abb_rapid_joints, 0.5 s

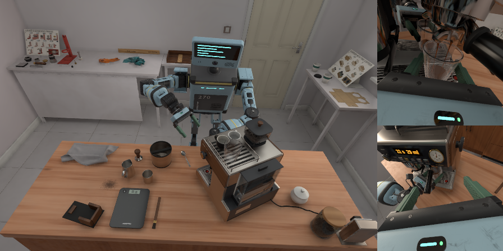R joints 129 43 -90 82 -67 48 -14, 660 -149 295, 52 65 -56, 78 -63 0, 110. L joints 100 6 -91 69 -4 -67 -87, 749 17 124, 99 8 -14, 8 -100 0, 72. Torso joints 444. Base. Camera 1509 -165 1075, -75 0 -66, -3 100 3
T_ROB_R: MoveAbsJ [129.1,42.6,-89.9,81.9,-67.3,47.9,-14.2], vmax, fine, tool0;
T_ROB_R: g_MoveTo 110.0;
T_ROB_L: MoveAbsJ [100.5,6.3,-90.7,68.6,-4.1,-67.0,-86.8], vmax, fine, tool0;
T_ROB_L: g_MoveTo 72.5;
Set_torso [443.7];
Set_base [0.0,0.0,0.0];

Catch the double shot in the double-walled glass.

T_ROB_L: g_MoveTo 62.5;
Set_base [0.1,0.1,0.0];
